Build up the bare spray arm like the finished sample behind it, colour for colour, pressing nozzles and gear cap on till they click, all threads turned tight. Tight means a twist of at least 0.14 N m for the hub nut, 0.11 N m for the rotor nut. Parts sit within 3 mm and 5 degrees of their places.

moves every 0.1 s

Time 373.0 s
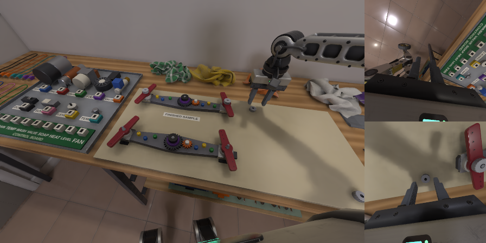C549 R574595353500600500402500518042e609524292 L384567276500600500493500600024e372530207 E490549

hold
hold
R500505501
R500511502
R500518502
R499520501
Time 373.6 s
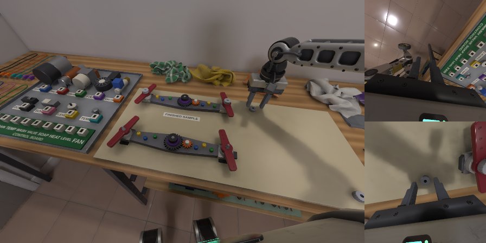C549 R574600354500600500402500518042e608525293 L384567276500600500493500600024e372530207 E490549

R500516500
R500510500e498500502
hold
hold
R500500500
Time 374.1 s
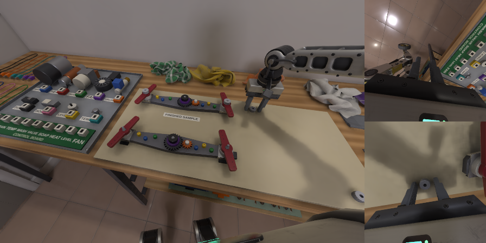C549 R574604354500600500402500518042e607526294 L384567276500600500493500600024e372530207 E490549

R500500500500500500460
R500500500500500500460
R500500500500500500470
hold
R500497500
R500491500
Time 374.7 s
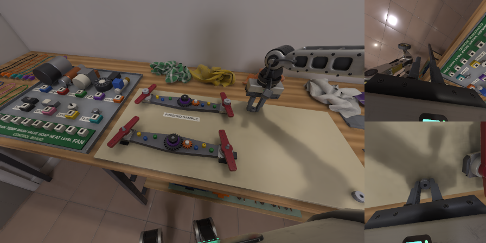C549 R574604354500600500402500518024e607526294 L384567276500600500493500600024e372530207 E490549

R496480499500496500500
R489469497500490500500
R477466494500486500500
R464470490500483500500
R454480487500482500500
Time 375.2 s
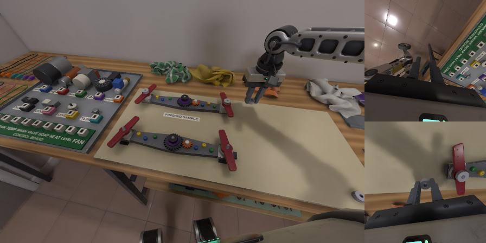C549 R565590351500600500400500500024e607522294 L383567276500600500493500600024e372530207 E490549

R449489486500481500500e482492515
R447496485499481500500e478492517
R446499485499482501500e474494519
R446500485500482501500
R447500485500481501500
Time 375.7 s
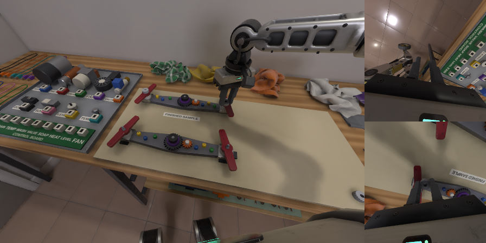C549 R537586344500600500406500466024e595518303 L384567276500600500493500600024e372530207 E490549

R447500485500481500500
R447500486500482500500
R446500486500482500500
R447500485500482501500e459498514
R447500485500481501500e458497511
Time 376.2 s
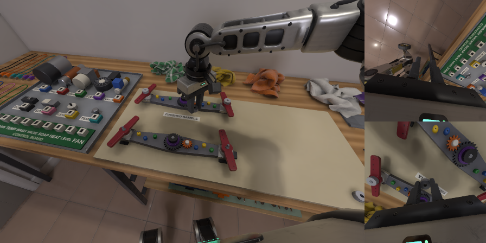C549 R508587336501600500423500436024e575517312 L384567276500600500493500600024e372530207 E490549

R447500485500481501500
R447500485500482500500
R447500485500482500500
R447500485500482500500
R447500486500481501500
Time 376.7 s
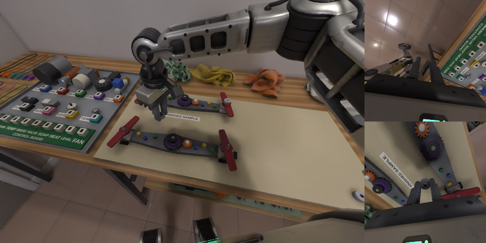C549 R480587328501600500449500414024e550519315 L384567276500600500493500600024e372530207 E490549

R448500486500482501500
R451500486500483501500
R457500488501485500500
R465501491501488500500
R475502493500492501500
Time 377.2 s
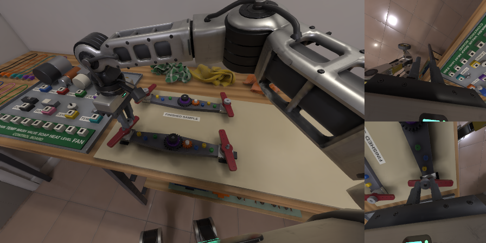C549 R456587321501600500476500403024e526522310 L384567276500600500493500600024e372530207 E490549

R485503496500496501500
R492502498
hold
hold
hold
hold
